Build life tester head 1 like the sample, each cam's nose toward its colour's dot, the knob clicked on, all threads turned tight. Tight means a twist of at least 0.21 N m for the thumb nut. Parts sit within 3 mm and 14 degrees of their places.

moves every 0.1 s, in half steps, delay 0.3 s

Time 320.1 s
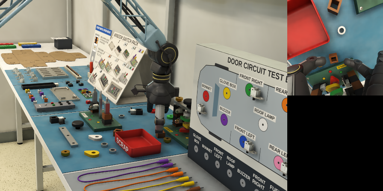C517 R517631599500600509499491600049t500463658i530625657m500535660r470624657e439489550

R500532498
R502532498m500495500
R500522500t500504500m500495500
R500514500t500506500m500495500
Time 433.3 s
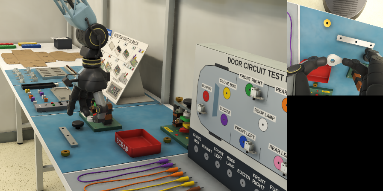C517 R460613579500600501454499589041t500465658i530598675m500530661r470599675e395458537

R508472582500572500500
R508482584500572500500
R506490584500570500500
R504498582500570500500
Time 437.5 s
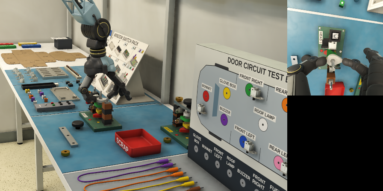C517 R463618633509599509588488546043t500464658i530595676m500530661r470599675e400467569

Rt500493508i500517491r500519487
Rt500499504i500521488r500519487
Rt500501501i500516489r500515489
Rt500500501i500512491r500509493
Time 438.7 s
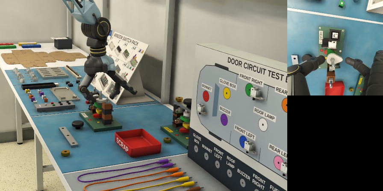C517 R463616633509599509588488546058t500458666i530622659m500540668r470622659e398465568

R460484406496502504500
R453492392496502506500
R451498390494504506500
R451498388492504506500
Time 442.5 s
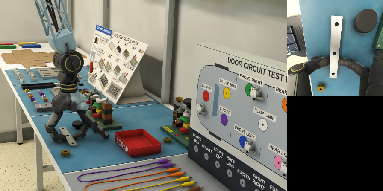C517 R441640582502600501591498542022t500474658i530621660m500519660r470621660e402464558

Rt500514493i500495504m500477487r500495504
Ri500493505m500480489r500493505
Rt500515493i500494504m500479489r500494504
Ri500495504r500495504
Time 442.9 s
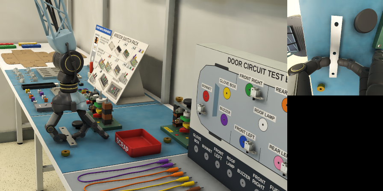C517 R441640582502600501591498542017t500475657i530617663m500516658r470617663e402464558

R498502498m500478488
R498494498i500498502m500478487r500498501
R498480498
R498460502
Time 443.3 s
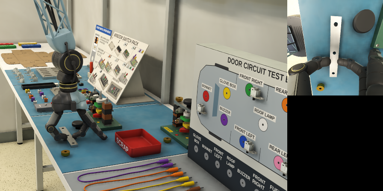C517 R441639582503600501591496542016t500476658i530610669m500516660r470610669e401464558

R502440508
R509414520i500498501r500504497
R515394531
R520386547
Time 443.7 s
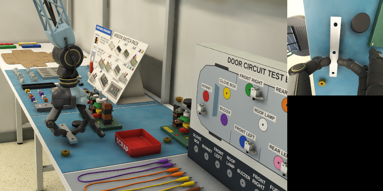C517 R441634582502600501591498542016t500476658i530608670m500515660r470603673e397462556

R527396559500500502500i500497502
R538424580
R545454600
R547482610500500502500
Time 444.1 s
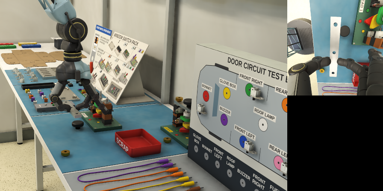C517 R445610591502600501591498542016t500476658i530606671m500515660r470602674e380454548

R547498606
R538504584502500502500
R527504561e539520526
R518502537
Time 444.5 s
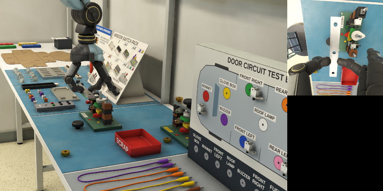C517 R454604613501600500591499542016t500476658i530604673m500515660r470602674e387458557

R511500522
R505500512
hold
hold
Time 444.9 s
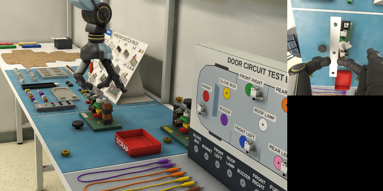C517 R459604622500600501591500542016t500476658i530604673m500515660r470602674e393461561

hold
hold
R512502505500498502500
R525504513500498504500
R533506516498500506500
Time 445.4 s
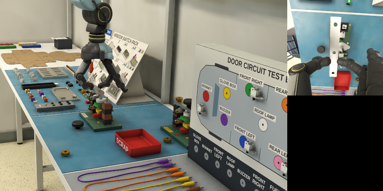C517 R459604623500600501591499542016t500476658i530604673m500515660r470602674e393461561

R531506515
R518512509500500502500
R506518504
R500522500
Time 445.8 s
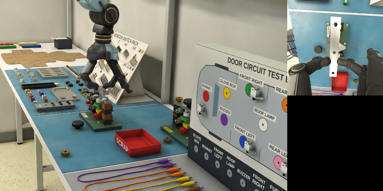C517 R464605626497600500590503543016t500476658i530604673m500515660r470602674e399465564

R500522500
R500522500
R500522500
R498514500
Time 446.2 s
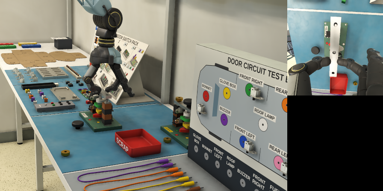C517 R465610626497600501590503543016t500476658i530604673m500515660r470602674e402467566

hold
hold
R500508498
R500506498
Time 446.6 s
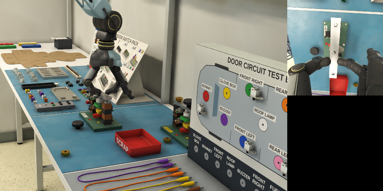C517 R465611626497600501590502543016t500476658i530604673m500516660r470602674e403467566

R498502498
R498500498
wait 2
R500502500
R500506500
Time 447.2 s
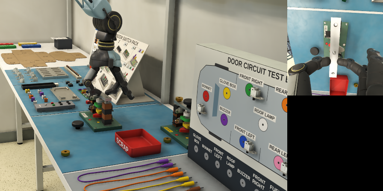C517 R465611626497600501590503543016t500476658i530604673m500515660r470602674e402467566

R500506500
R500506500
hold
R500502498
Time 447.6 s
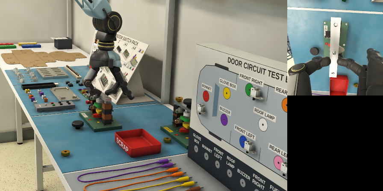C517 R465612626497600501590503543016t500476658i530604673m500515660r470602674e403467567

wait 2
R498502500
hold
Rt500511494i500501499m500484491r500505497
Rt500504498i500501500m500494497r500502499
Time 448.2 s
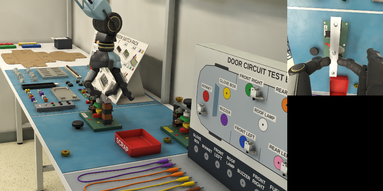C517 R465612626497600501590503543016t500476658i530604673m500515660r470602674e403467567

Rt500499500i500501500m500500501r500501500
Rm500501500r500499500
Rt500498500i500499501
Rm500502500r500498501
Rt500496500i500504497m500505500r500505497
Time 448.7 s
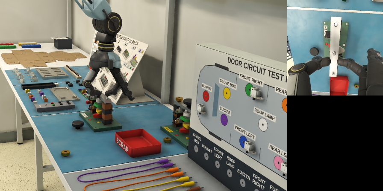C517 R465612626497600501590503543017t500476658i530605672m500515660r470602674e403467567

Rt500494500i500510493m500510500r500511493
Rt500492501i500512491m500513500r500515490
Rt500491500i500515489m500512500r500517488
Rt500492502i500512491m500510500
Rt500495500i500509493r500509492
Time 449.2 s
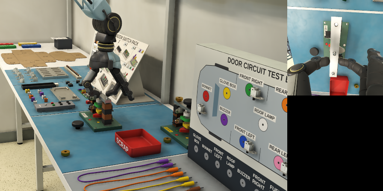C517 R465613626497600501590503543027t500472658i530609670m500522660r470607671e403467567

Rt500498500i500504496
Ri500503497r500504497
R502496500
R502490498i500505496
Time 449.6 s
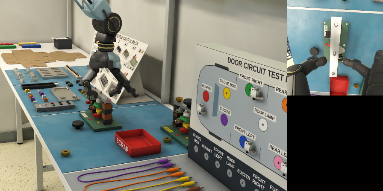C517 R465613626497600501590503543046t500464659i530622659m500534660r470621660e403467567

R504482496500496500500
R514480489500486500500i500503497
R531482481500474500500
R556490463500454500500
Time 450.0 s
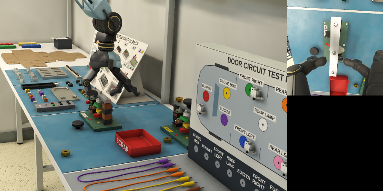C517 R465611626497600501590503543047t500463658i530623659m500534660r470625657e402467566

R580500448500436498500
R591518440502426498500
R591534438502424498500
R591544438502422498500
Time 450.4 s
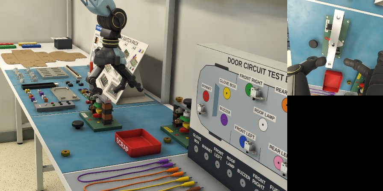C517 R474608621497600500576502565047t500463658i530625657m500534660r470625657e408468561

R593548438502422498500
R595550437502422498500
R593550438502422498500
R591548440504422498500
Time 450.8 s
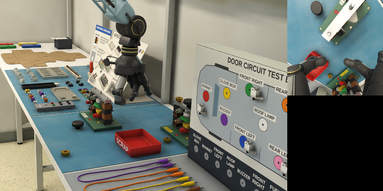C517 R490614609498600500537501593047t500463658i530625657m500534660r470625657e419473555

R589548440504424498500
R578542446502436498500
R556530461502452498500
R535518476502468498500
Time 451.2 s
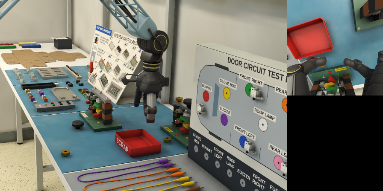C517 R512626595499600501474499597047t500463658i530625657m500534660r470624657e439488541

R521512485500480498500
R514506491500490500500
hold
R500500500
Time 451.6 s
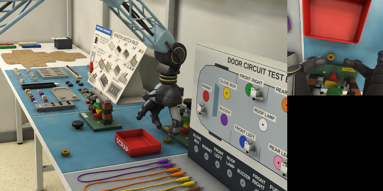C517 R524632587499600502445498583047t500463658i530625657m500534660r470624657e446495535

hold
hold
hold
R500510500500498498500t500501500m500498500
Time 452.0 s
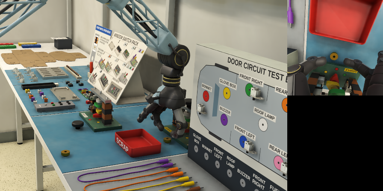C517 R525632587499600502442498582047t500463658i530625657m500534660r470624657e446496535

R500524498t500504500m500495500
R500532498
R500532498m500495500
R500524500t500504500m500495500
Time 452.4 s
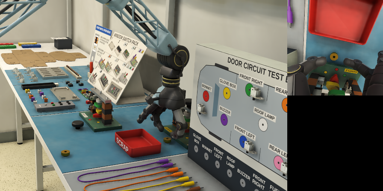C517 R525635587499600502442498581045t500464658i530625657m500533660r470624657e447496535

R500516500t500506500m500495500
R500506500m500495500
Rm500495500
Rt500503500m500495500
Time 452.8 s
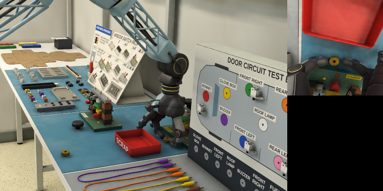C517 R525640587499600502442498581035t500469658i530625657m500527660r470624657e449499536

Rt500503500m500495500
Rt500504499m500495500
Rt500501498i500499501m500496498
Rt500507496i500494505m500488493r500495504
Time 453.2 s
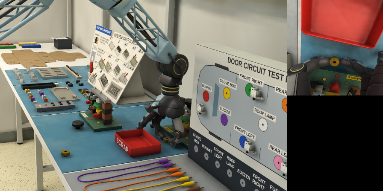C517 R525640586499600501442498581026t500472658i530625657m500522660r470624657e449499536

Rt500512494i500493506m500480488r500493506
Rt500513494i500493506m500479488r500493506
Rt500515494i500492506m500478489r500492506
Ri500492506r500492506
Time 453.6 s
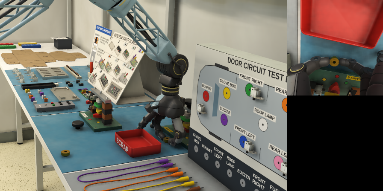C517 R525640586499600502442498581022t500474657i530621660m500519659r470621660e449499536

Ri500492506r500492506
Rt500514493i500492505m500478488r500492505
R500492498i500492505r500492505
R500478498i500492505r500492505
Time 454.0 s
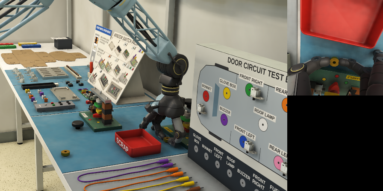C517 R525640587499600502442498581021t500475657i530615665m500519659r470615665e449499535

R498458502498498498500i500492505r500492505
R491440512498494500500i500492505r500492505
R467424532498484500500i500492505r500492505
R442416549500474500500
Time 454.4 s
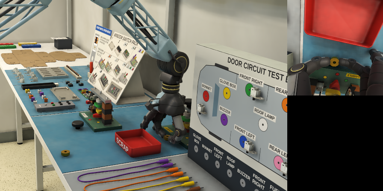C517 R525635586499600502441498581021t500475657i530606670m500519659r470606670e447497535

R425414564500468500500
R421420568500466500500e448450504
R421426570500464500500
R417432570500462502500
